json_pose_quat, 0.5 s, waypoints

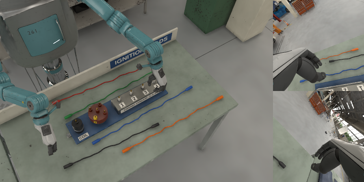R 624 -217 286, 3 -24 -97, 99 -10 6, 25, tips 15 27 124, 21 66 126, 4 67 125. L 617 345 298, -26 -20 -95, -90 -32 31, 24, tips 15 -27 124, 21 -66 125, 4 -67 125. Base. Camera 1166 -140 1390, -44 31 -84, 55 83 2
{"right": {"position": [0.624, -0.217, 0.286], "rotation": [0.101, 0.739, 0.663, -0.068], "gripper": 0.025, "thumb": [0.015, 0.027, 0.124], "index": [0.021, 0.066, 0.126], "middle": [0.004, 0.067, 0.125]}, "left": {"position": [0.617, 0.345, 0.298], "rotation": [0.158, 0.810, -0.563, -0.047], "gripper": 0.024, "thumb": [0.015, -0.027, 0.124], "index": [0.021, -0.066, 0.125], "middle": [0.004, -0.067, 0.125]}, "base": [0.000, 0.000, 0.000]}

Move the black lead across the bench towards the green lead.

{"right": {"position": [0.635, -0.211, 0.279], "rotation": [0.105, 0.742, 0.659, -0.069], "gripper": 0.024, "thumb": [0.015, 0.027, 0.125]}, "left": {"position": [0.631, 0.333, 0.293], "rotation": [0.167, 0.816, -0.551, -0.049], "gripper": 0.025, "thumb": [0.015, -0.027, 0.125], "index": [0.021, -0.066, 0.126], "middle": [0.004, -0.066, 0.125]}}
